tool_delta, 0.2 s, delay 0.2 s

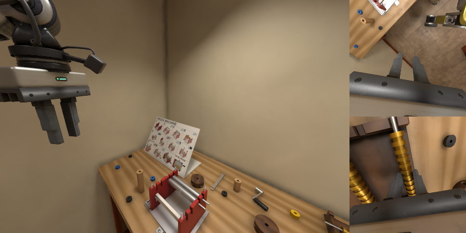R 567 486 173, -16 97 -18, -67 -24 -70, 24. L -223 97 220, 0 100 0, -15 0 -99, 24. Base. Head -2 15. Camera 1365, 0 26 96, 100 0 0

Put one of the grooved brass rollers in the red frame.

R500504452500500500476 L500500500 B500500500
